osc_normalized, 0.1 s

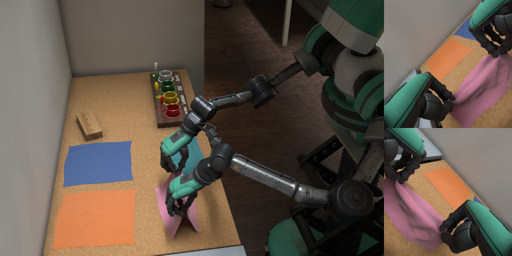R 638 58 879, -1 0 -100, 97 24 -1, 0, tips 15 35 123, 25 47 125, 4 53 125, -13 47 121, -27 49 109. L 635 223 881, 0 0 -100, -97 24 0, 0, tips 14 -42 123, 23 -52 126, 4 -57 124, -12 -49 122, -28 -73 109. Base. Camera 732 1127 1763, -11 -82 -56, -99 15 -1

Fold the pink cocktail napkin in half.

[0.003, 0.000, 0.036, 0.000, 0.000, 0.000, 1.00, 0.000, 0.000, 0.000, 0.000, 0.000, 0.000, 0.000, 0.000, 0.000, 0.000, 0.000, 0.000, 0.000, 0.000, 0.000, 0.000, 0.001, 0.040, 0.000, 0.005, -0.007, 1.00, 0.000, 0.000, 0.000, 0.000, 0.000, 0.000, 0.000, 0.000, 0.000, 0.000, 0.000, 0.000, 0.000, 0.000, 0.000, 0.000, 0.000, 0.000]
